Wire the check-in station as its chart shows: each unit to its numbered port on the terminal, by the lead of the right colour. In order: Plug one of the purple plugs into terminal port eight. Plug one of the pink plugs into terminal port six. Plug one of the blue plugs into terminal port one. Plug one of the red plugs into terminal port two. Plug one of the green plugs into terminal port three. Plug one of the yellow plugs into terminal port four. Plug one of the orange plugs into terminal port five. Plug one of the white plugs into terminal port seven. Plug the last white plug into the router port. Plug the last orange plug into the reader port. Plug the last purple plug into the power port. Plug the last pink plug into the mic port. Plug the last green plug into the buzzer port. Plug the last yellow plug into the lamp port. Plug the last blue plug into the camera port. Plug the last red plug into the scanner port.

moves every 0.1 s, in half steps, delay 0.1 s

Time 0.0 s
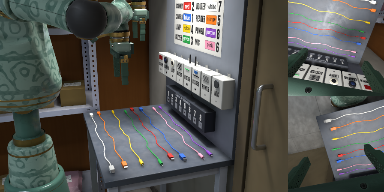C517 R478565501500600500471500596110e466510431 L490541596499600500471500596110e429474634

hold
B501499497
B502496488
B504492475
R501500496 L501498496 B506488463
B508484451
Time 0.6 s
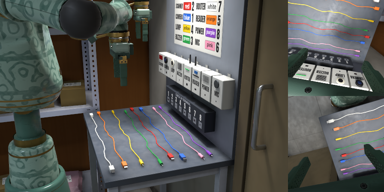C517 R478565493500600500477500597110e461510423 L496541587499600500477500597110e438474628

B509480441
L500500498 B510478433
B511475427
B512474423
B512473420
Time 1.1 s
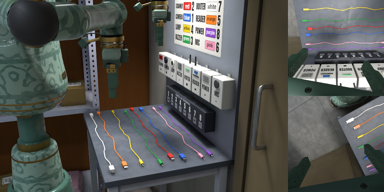C517 R473565460500600500501500600110e440510396 L514541546499600500502500600110e468474600

B512473421
B512474424
B511476427
B510478433
B509481443
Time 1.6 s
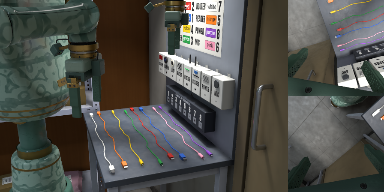C517 R459565425500600500528500596110e410510373 L522542497499600501529499596110e492474562

B508484454
B506488465
B504492476
B502497489
hold
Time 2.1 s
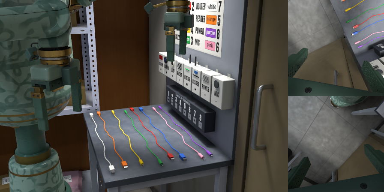C517 R450565412500600500539500592110e395510366 L521541476500600501539499592110e499474545

hold
hold
hold
hold
hold
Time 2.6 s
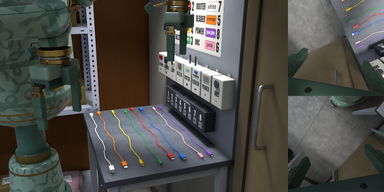C517 R450565412500600500539500592110e396510366 L521541477500600501539499592110e499474545

hold
R500504502 L500504502
R500516500e504502497 L500516500e502518500
R498534500e505512495 L500534500e504536501
R500546500e505524495 L500546500e504548501
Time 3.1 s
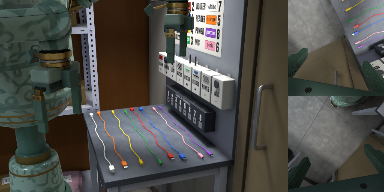C517 R450569413500600500539500592110e396511366 L521545477500600501539499592110e499478545

R500546500e503530495 L500546500e506548501
R500540500e503528495 L498540500e504544501
R498526500 L496526501e504530499
hold
hold
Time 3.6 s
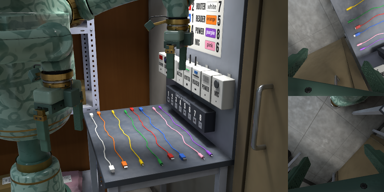C517 R451577413500600500539500592110e397517365 L521554477500600501539499592110e500487545

hold
R498500500
hold
R500498500
R502492500505508503500
R508478497514522510500
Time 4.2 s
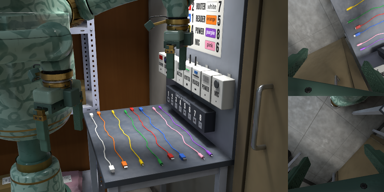C517 R451577412499600501541499591110e397517365 L521554477500600501539500592110e500487545

R512462496523534516500e498510500
R514446498532542519500e494520501
R512440500535540518500e492522501
R508446499533532515500e492516501
R504464501522518511500e494510499
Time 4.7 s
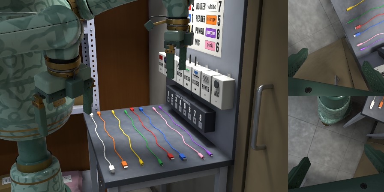C517 R454564412489595529569486571110e395520365 L521554477500600501539500592110e500487545

R500484502509508505500
hold
R500500500500500500500
R500500500
hold
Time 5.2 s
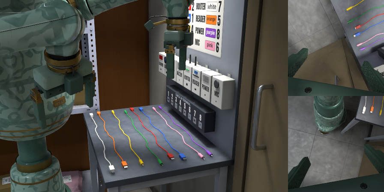C517 R454562412488593534571485568110e395521365 L521554477500600501539500592110e500487545

L498500498
L493504493496496503500
L488510486493492505500
L480514477487490510500
L473516470484486513500e505516503
L468520463482482515500e505520503
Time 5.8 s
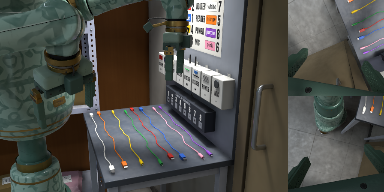C517 R454562412488593534571485568110e395521365 L518556473494600494533507594110e501490546

L460520454479476520500e507528503
L453520447476472526500e508538509
L448516442473466531500e508542511
L445512438472460537500e508550511
L443502434471456543500e508552509
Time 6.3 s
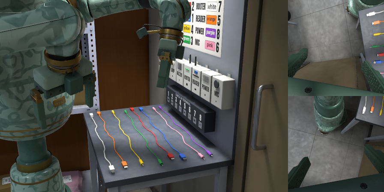C517 R454562412488593534571485568110e395521365 L506561460478593471505531595110e503500546

L442494431470450552500e506558511
L446484430471444559500e504558512
L452474431473440567500
L463464435474438577500
L476458441478434587500
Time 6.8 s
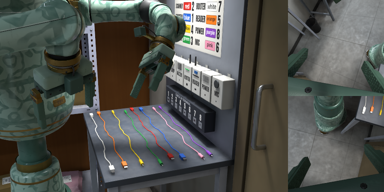C517 R454562412488593534571485568110e395520365 L493558442459565436443537573110e504515549

L494450448479432595500
L511448458481432605500
L528452471482434614500
L544460487484436624500
L561474500483438632500
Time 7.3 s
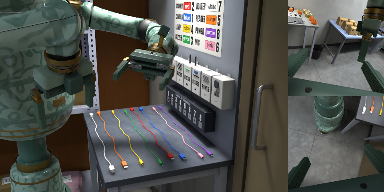C517 R454562412488593534571485568110e395520365 L494545430471517406408467523110e500534555

L571492515483440641500
L576514532482444647500
L578538546480448651500
L577564560479448654500e445580535
L573586573476446650500e443572536
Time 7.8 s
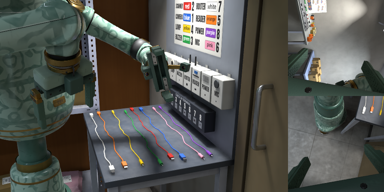C517 R454562412488593534571485568110e395521365 L514548437518495402505400506110e489554564

L571602588475440644500e437566537
L563614599477436633500e437558537
L551622613478432623500e439548536
L541626625480426611500e441542536
L528624635484422600500e441534534
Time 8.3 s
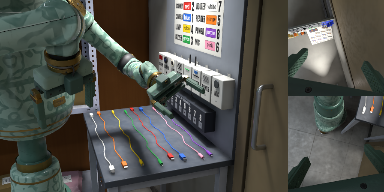C517 R454562412488593534571485568110e395521365 L530576462558527423581471551110e474567574

L511620642488420589500e443528534
L496612649491418581500e447522533
L482602651493418570500e449520533
L472590649496420561500e450516530
L461580644499422553500e452510530
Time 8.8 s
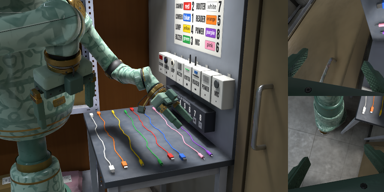C517 R454562412488593534571485568110e395521365 L531606499563569464526526593110e460573583

L454566639504426546500e456506528
L449554632507430539500e460504525
L447544622509434533500e461504523
L446534614510438527500e463502522
L448524604511444520500e467500522
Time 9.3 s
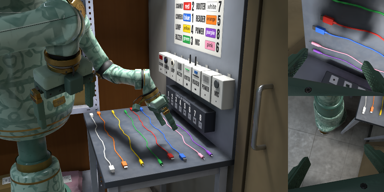C517 R454562412488593534571485568110e395521365 L519621533544590500457521588110e449574591

L451516595513452516500e471498519
L455510584512458514500e474498516
L459506574512462512500e478498514
L465504560511468508500e481498509
L474500549509476507500e485498509
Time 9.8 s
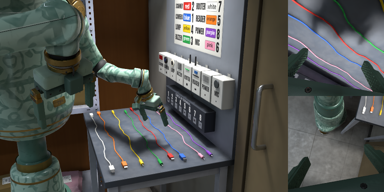C517 R454562412488593534571485568110e395521365 L507625555527594523424506565110e442573596

L478498540509480505500e489498506
L484498529507486503500
L491500518504492501500
L495500507
hold
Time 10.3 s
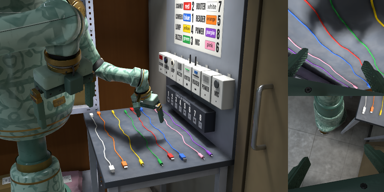C517 R454562412488593534571485568110e395521365 L503625563520593531416500554110e440572597

hold
L502496524498492498480
L505492552493484497460
L505486582489476496460
L505484603487470496460
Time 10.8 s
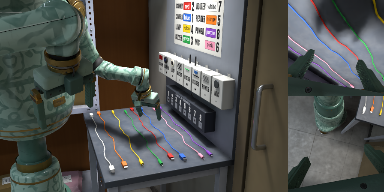C517 R454562412488593534571485568110e395521365 L503624570519593530412503548061e437568603

L501490617485466494464
L498498622485464492500
L490508623487466492500
L486514622489468492500
L487520620490468491500
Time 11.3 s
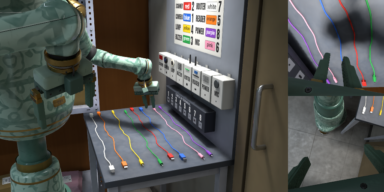C517 R454562412488593534571485568110e395521365 L503623601517596523403513519025e425558614

L495522620490470491500
L508520620490472491500
L518518621492474491500
L529516615494476491500
L538516609494478491500
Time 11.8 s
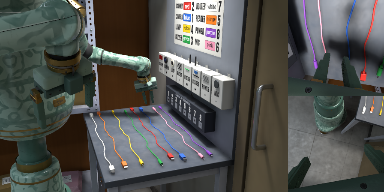C517 R454562412488593534571485568110e395521365 L504628633519596519403521491025e426556615

L539518589497482492500
L537522565499488496500
L533526543500494498500
L529526530500496498500
L518518513
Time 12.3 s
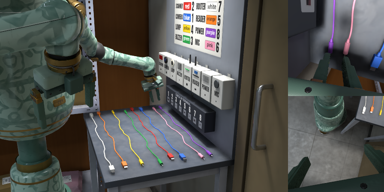C517 R454562412488593534571485568110e395521365 L513634652521596518405524479025e442557612

hold
L502500498
hold
L502502500502500500503
L506512499501498496500
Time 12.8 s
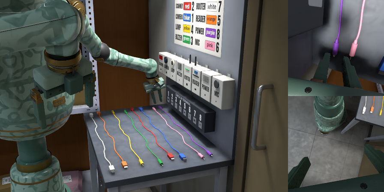C517 R454562412488593534571485568110e395521365 L515636653521596518406525478025e444557611

L510520498500496490500
L512522498501498492500
L510520498
L506514497
hold
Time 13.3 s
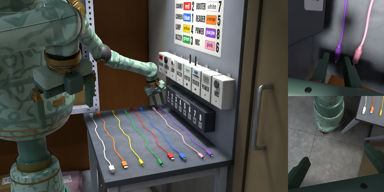C517 R454562412488593534571485568110e395521365 L518641653525595519407529477028e447560608

hold
hold
L500500500
L500504500
L502508500
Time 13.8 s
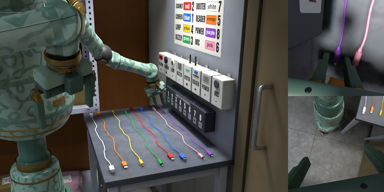C517 R454562412488593534571485568110e395521365 L518641653525595519407529477028e447560608

L502508500
L502508500
L502508500
L502508500
L500500500
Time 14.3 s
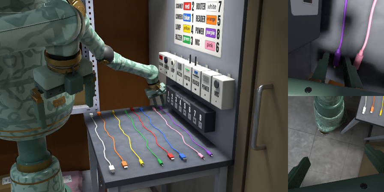C517 R454562412488593534571485568110e395521365 L518643653525595519407529477028e450560607

hold
L500500500
hold
hold
hold
L502502500500498498472
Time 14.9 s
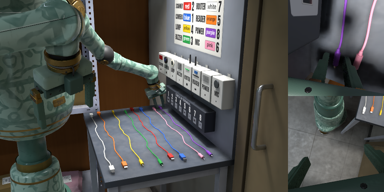C517 R454562412488593534571485568110e395521365 L518643653525595519407529477028e449560607

L502506498
L502506500500500500500
hold
hold
L496492499
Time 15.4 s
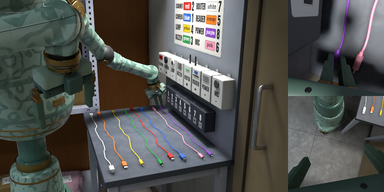C517 R454562412488593534571484568110e395521365 L518643653525595519407530477011e450560607

L491480495
L483472495500498500500
L474476492500494500500
L462486488500490500500
L451496486500486500500
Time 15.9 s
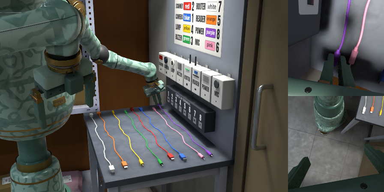C517 R454562412488593534571485568110e395521365 L514638651525595520408530474011e439560611

L447502484500484500500
L453502487500486500500
L468506489500490500500
L483508495
L491510497
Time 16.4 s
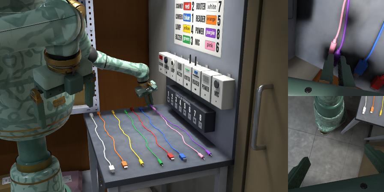C517 R454562412488593534571485568110e395521365 L503639648523595523412530464011e428561611

L493510497
L493510497
L494510499
L494512499
L496512499498500500514
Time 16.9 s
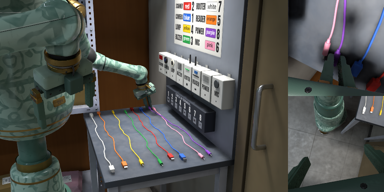C517 R454562412488593534571485568110e395521365 L502642648523595523412530464011e427562610

hold
L500500500500500500500
hold
L500498500500500502500
L500492500503500508500
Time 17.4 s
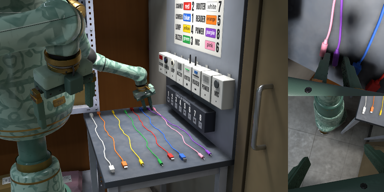C517 R454562412488593534571485568110e395521365 L501643647522595523412529464025e428562610

L500484500507502515500
L500480500510504523500
L500482500513504528500
L500486500515504530500
L500490502515504530500
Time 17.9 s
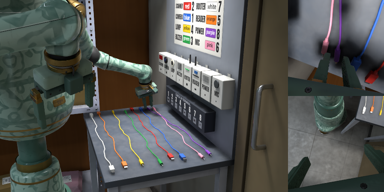C517 R454562412488593534571485568110e395521365 L501640647506595530407516468025e435561611

L500492502510502525500
L502492502507500517500
L500496500503500508500
hold
hold
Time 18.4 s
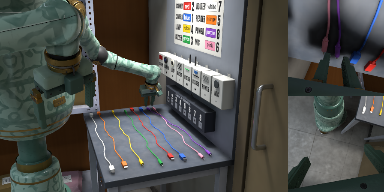C517 R454562412488593534571485568110e395521365 L502638647492593537405503470025e441561609

hold
L497488496500490500500
L495476495500480500500
L495484493500478500500
L495498495502480500500
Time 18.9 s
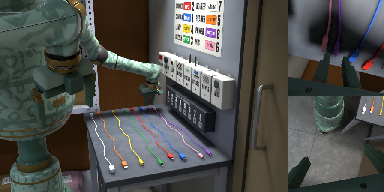C517 R454562412488593534571485568110e395521365 L501635647489593536408503461025e442561609

L495504497500486500500
hold
L500500500500500500500
hold
L500502500500500500495
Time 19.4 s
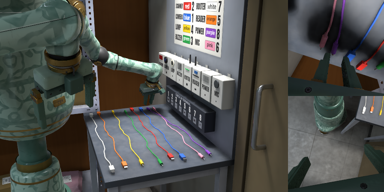C517 R454562412488593534571485568110e395521365 L501636646486593535411503455025e443561608

L503516504
L505530507
L505536505
L502532502
L500522500
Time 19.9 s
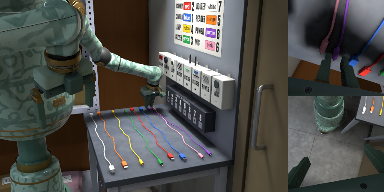C517 R454562412488593534571485568110e395521365 L501642647485593535411503454020e447563605

L500514502
hold
hold
hold
L500502500500500500480
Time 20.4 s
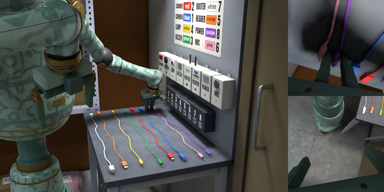C517 R454562412488593534571485568110e395521365 L501645647486593535411503454020e448563605

hold
hold
hold
hold
hold
L494476499500502500500
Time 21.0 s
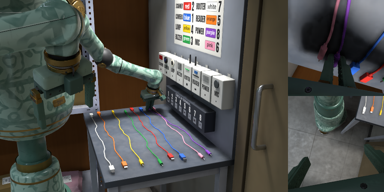C517 R454562412488593534571485568110e395521365 L502645647485593535411503454011e448563604

L491452495500506500500
L490436486500512500500
L490434475500520500500e449480533
L493430457500536502500
L496426440498548502500
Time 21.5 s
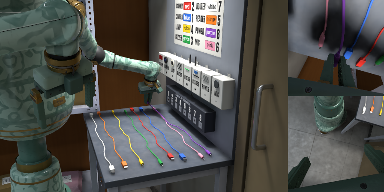C517 R454562412488593534571485568110e395521365 L500629642492593537405504470011e435559612

L498426427499554504500
L503430418499554504500
L512440403498556502500
L520452389498556502500
L529470380500552502500
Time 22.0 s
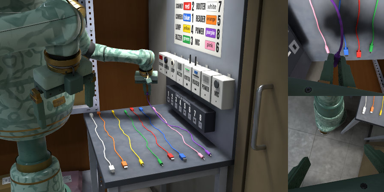C517 R454562412488593534571485568110e395521365 L501613619509593537402502518011e427554616

L536482372500548502500
L540494372498544502500
L541500370498542502500
L544504371498544500500
L546506371498546500500
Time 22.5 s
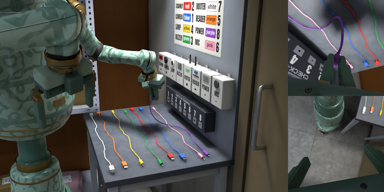C517 R454562412488593533571485568110e395521365 L512611585521593531417500555011e442558611

L548512373498546500500
L552520374498546500500
L557528377498546500500
L559534381500548500500
L558538387500548500500
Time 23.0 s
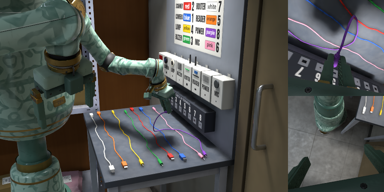C517 R454562412488593533571485568110e395521365 L526617553531593521446499584011e457568593

L558538397498548500500
L552530424498536498500
L545520456498522498500
L542512485500510498500
L541506503
